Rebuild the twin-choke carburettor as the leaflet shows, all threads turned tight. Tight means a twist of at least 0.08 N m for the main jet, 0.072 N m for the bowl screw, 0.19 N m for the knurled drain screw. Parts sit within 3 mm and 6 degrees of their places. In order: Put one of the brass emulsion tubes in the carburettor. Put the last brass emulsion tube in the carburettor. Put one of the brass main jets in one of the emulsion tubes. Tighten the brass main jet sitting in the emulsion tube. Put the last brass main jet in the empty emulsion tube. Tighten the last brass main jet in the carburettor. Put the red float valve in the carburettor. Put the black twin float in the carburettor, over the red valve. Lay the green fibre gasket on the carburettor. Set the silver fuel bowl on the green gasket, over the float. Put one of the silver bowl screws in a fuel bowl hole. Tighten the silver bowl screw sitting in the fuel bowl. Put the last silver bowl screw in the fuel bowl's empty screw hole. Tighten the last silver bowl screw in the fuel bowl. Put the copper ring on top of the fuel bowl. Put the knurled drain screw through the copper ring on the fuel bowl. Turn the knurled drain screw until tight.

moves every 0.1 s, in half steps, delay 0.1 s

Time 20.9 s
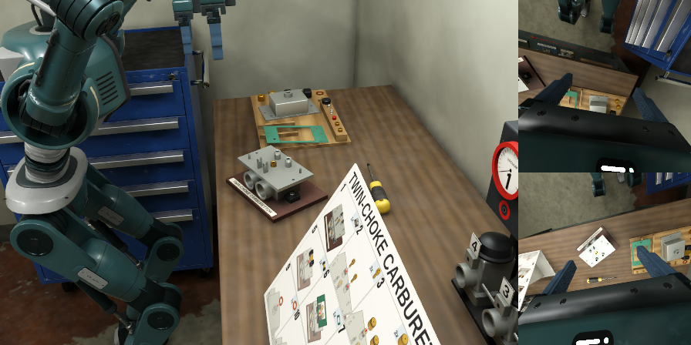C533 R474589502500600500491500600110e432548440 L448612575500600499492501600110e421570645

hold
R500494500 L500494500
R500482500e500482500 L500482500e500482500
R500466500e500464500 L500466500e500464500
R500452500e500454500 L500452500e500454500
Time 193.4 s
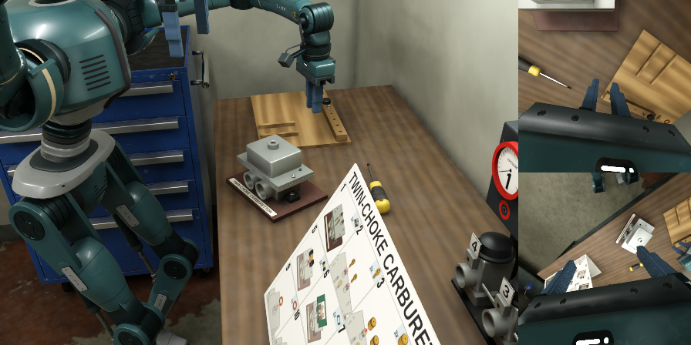C533 R467571457501600500528500596110e406530415 L526638523498600499463500593022e487579587

L517514553500464500500
L516514557500462500500
L518514557500462500500
L518514555500462498500e488500533
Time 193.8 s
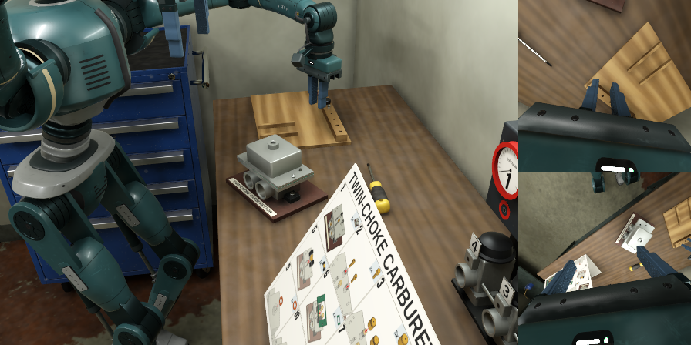C533 R467571457501600500528500596110e406530415 L530641535499600499439500579022e485581595

L518514555500462498500e488500531
L516514555500462500500e488504529
L516514555502462500500e490506523
L516514555502462500500e491504521
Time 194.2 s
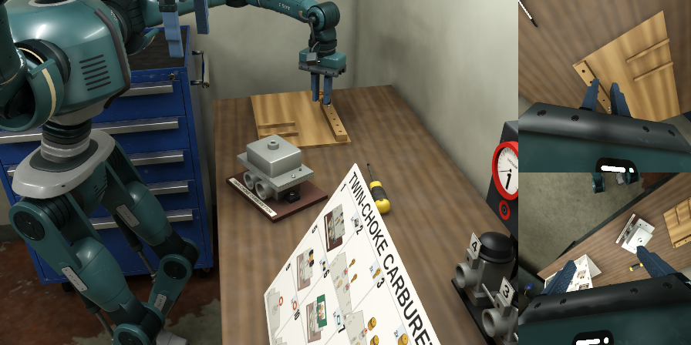C533 R467571457501600500528500596110e406530415 L534644549499600499417500556022e482582603

L516514555500462498500
L516514555500462498500
L516514555500462500500
L518514555502462500500
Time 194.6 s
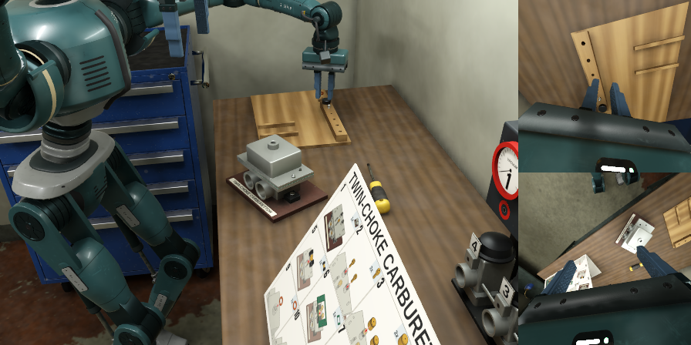C533 R467571457501600500528500596110e406531415 L538647559500600499406500533022e480583607

L518514557502462500500
L516516555500462500500
L515520551500466498500
L513524543502470498500
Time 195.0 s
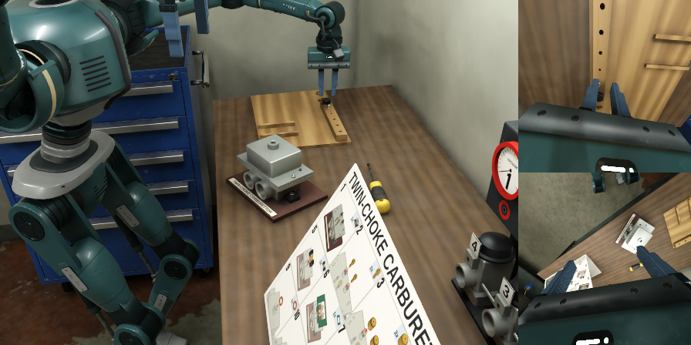C533 R467571457501600500528500596110e406531415 L542650571500600499400500506022e478585610

L510530529502480500500
L505534516500490500500
L502522506500496500500
hold
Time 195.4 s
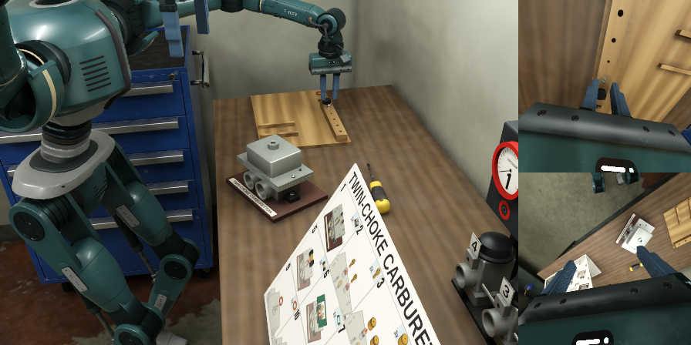C533 R467571457501600500528500596110e406531415 L543657576500600500400500493022e478588611

hold
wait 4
L500512498
L500524498
L500528500
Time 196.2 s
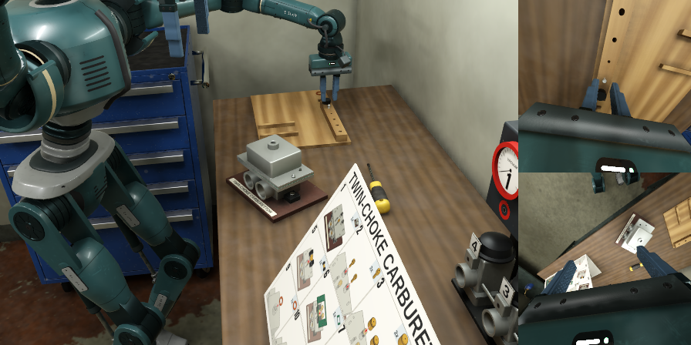C533 R467571457501600500528500596110e406531415 L543658576500600500400500493022e478588611

L500522500
L500512500
L500504500
hold
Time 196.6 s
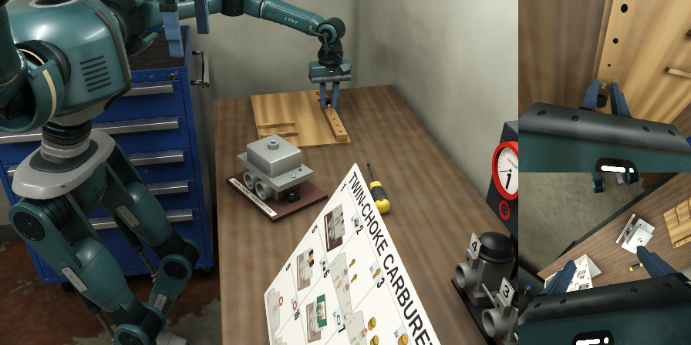C533 R467571457501600500528500596110e406531415 L543662576500600500400500493022e478590610

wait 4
L500500500500500500478
hold
hold
hold
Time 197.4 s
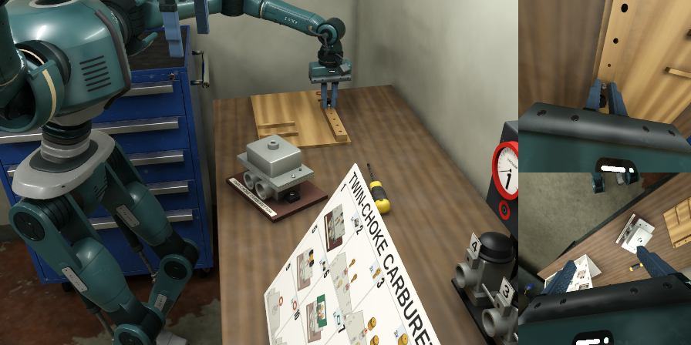C533 R467571457501600500528500596110e406531415 L543662576500600500400500493010e478590610

hold
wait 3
L500472500
L498444498500498500500
L491426485500488500500
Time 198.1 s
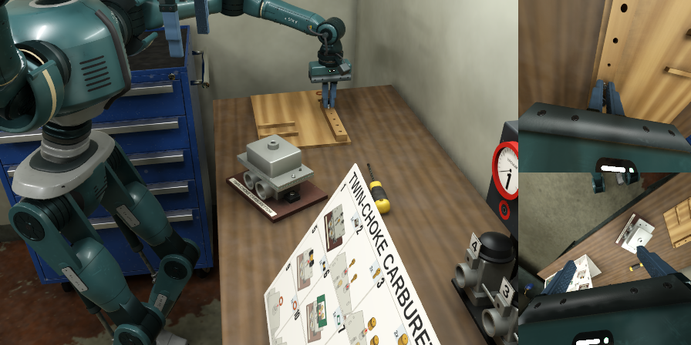C533 R467571457500600500528500596110e406531415 L543658576500600500400500493008e478588611

L482428473500476500500
L476444466500468500500e498472504
L472466462500464500500e498476502
L471484460500464500500
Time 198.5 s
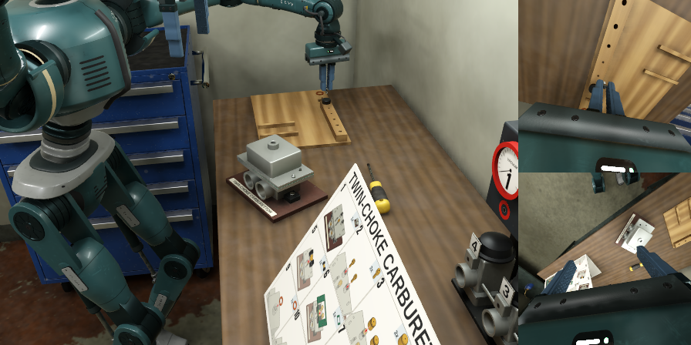C533 R467571457500600500528500596110e406530415 L539645570500600500403500474008e477582613

L473488458500464500500
L473488458500462500500
L471488456500462500500
L469490456500462500500
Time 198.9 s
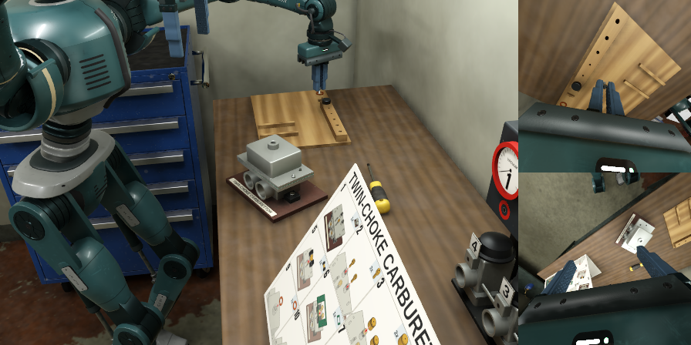C533 R467571457500600500528500596110e406530415 L534643563500600500412500452008e477581612

L469490454500462500500
L469490454500462500500
L467488450500462500500
L465488448500464500500
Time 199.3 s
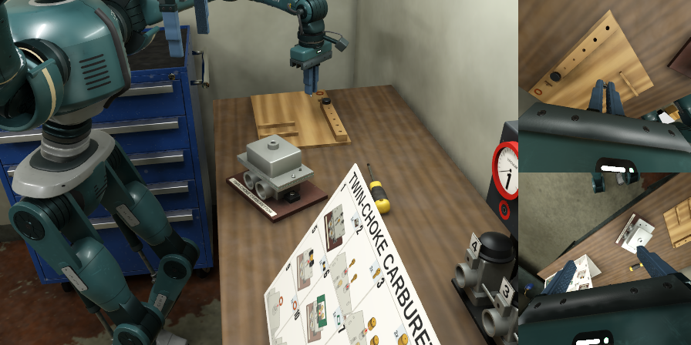C533 R467571457500600500528500596110e406530415 L526640552500600500431500427008e478579610

L463486448500464500500
L463486448500462500500e509486479
L463486448500462500500e510484477
L463488448500462500500e510484475
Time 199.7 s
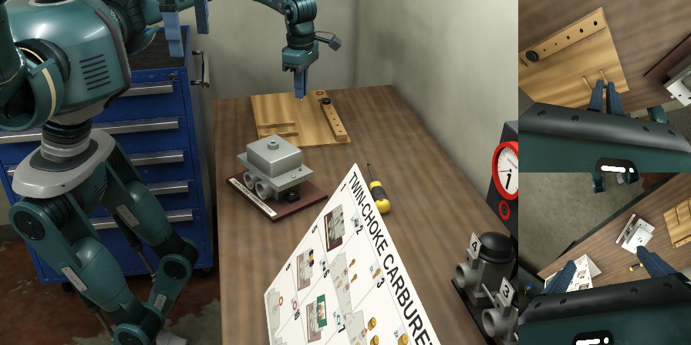C533 R467571457500600500528500596110e406530415 L519637542500600500450500413008e480577606

L463488448500464500500
L463488448500464500500
L465486448498462500500
L463488446498462498500
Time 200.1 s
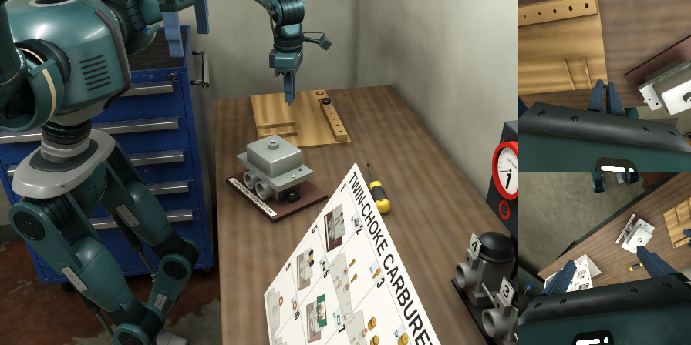C533 R467571457500600500528500596110e406530415 L511635531500600500476500403008e482574600

L463490446500462498500
L463492446500462500500
L463494448500462500500
L461496445500462500500
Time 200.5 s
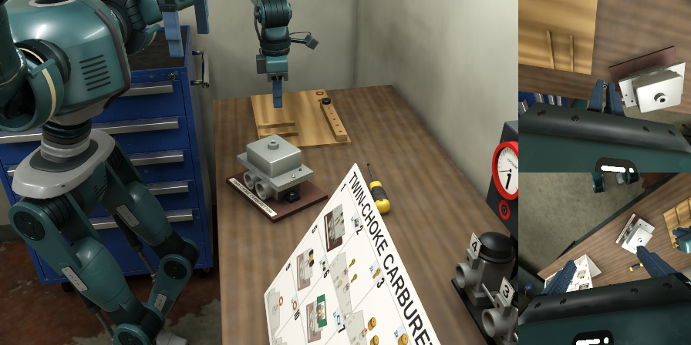C533 R467571457501600500528500596110e406530415 L503632519500600500504500400008e485572592

L463498446500464500500
L463504446498464500500e505484452
L465514448498464500500e505490452
L471536458500470500500
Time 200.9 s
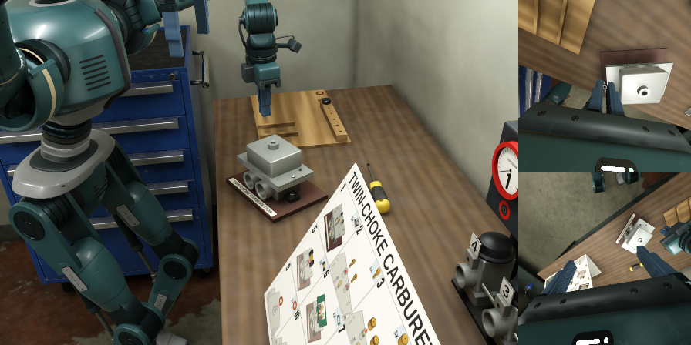C533 R467571457500600500528500596110e406530415 L495632508500600500530500405008e486569583

L478554471500478500500
L489554483500488498500
L496544494
L500524500
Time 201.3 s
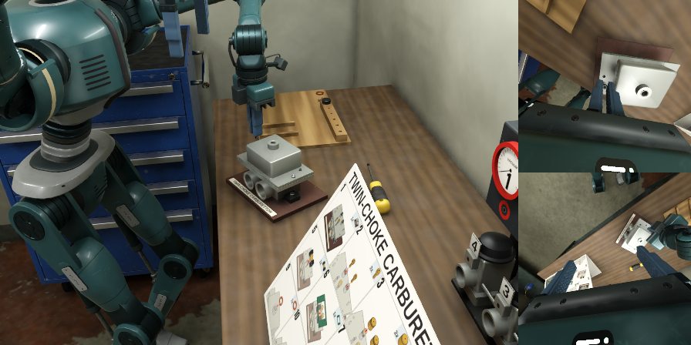C533 R467571457500600500528500596110e406530415 L490642501500600500546500411008e488572575

hold
hold
hold
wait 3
L500502502
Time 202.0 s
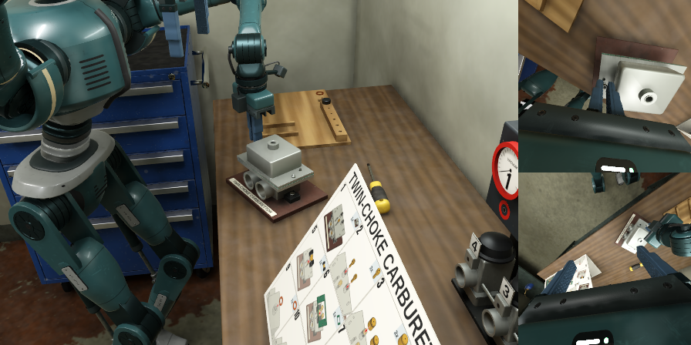C533 R467571457501600500528500596110e406530415 L490645501500600500546500411008e488573575

L498504504
hold
hold
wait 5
L500512500
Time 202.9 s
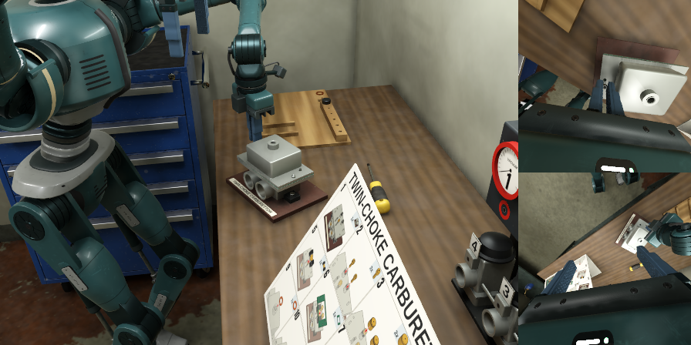C533 R467571457501600500528500596110e406530415 L489645501500600500546500411008e488574575

L500522500
L500524500
L500518500
L500510500
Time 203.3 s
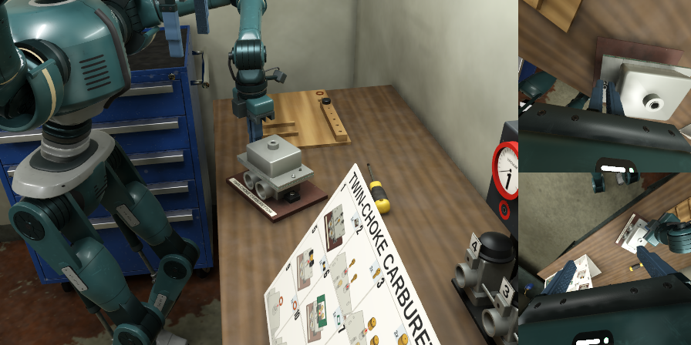C533 R467571457501600500528500596110e406530415 L489649501500600500546500411008e488575575

hold
hold
L500504498
L500508498
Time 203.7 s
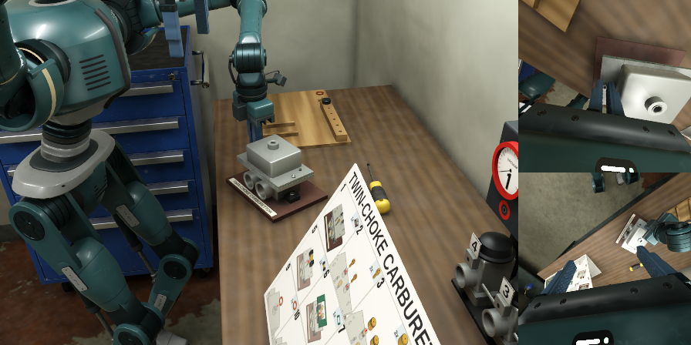C533 R467571457501600500528500596110e406530415 L489650501500600500546500411008e488576575

L500510498
L500508500
L500504498
hold
hold
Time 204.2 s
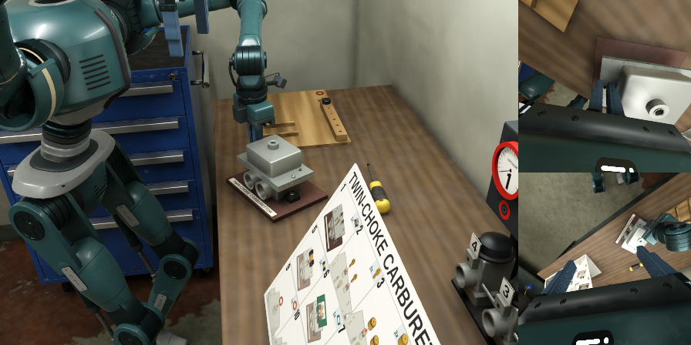C533 R467571457501600500528500596110e406530415 L490651501501600500546500411008e489577574

L500506498500542502500
L500506498500584502500
L500506498500604502500
L500506498500606502500
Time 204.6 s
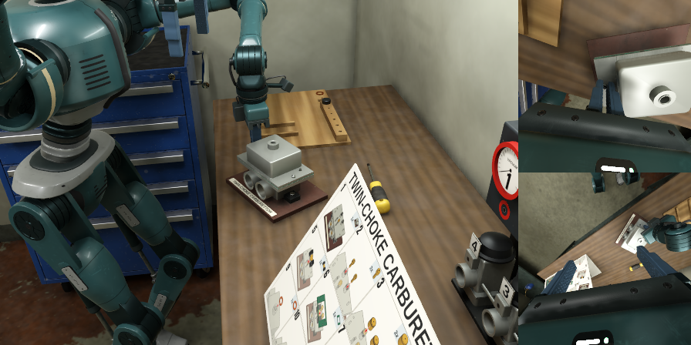C533 R467571458501600500528500596110e406530415 L490651501500600499510499401008e489578575

L500504498504608502500
L500504498502608502500e500502496
L500504498500608502500
L500504498500606502500
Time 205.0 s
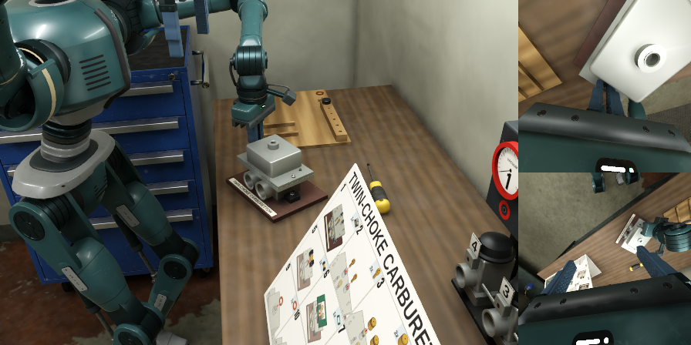C533 R467571457501600500528500596110e406530415 L490651501500600500437500422008e489579575

L500504498500604502500
L500504498500606502500
L500504498500606502500
L500504498500606502500e500502500
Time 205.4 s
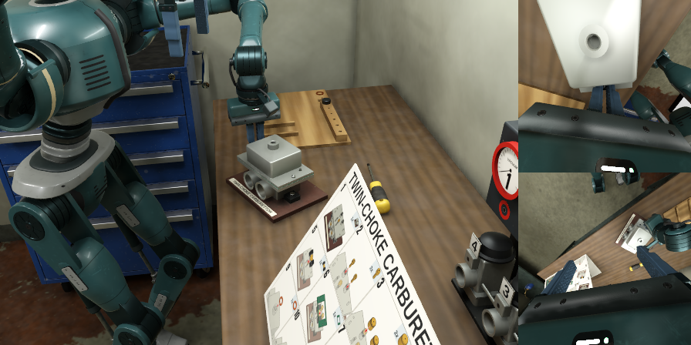C533 R467571457501600500528500596110e406530415 L489651501500600500401500488008e489580575

L500504498500606502500
L500504498500604502500
L500504498502606502500
L500504498502606502500
